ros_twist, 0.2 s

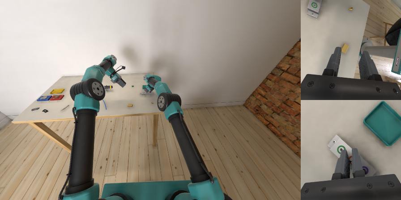R 904 11 49, 34 46 -82, 81 -59 0, 8. L 775 203 209, -17 -64 -75, -93 -14 34, 40. Camera 53 -3 687, 74 -2 -68, -3 -100 0

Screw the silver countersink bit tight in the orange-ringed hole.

right_twist: {linear: {x: 0.003, y: -0.004, z: -0.005}, angular: {x: 0.00, y: 0.00, z: -0.52}}
right_gripper: {position: 0.006}
left_twist: {linear: {x: 0.000, y: 0.000, z: 0.000}, angular: {x: 0.00, y: 0.00, z: 0.00}}
left_gripper: {position: 0.040}
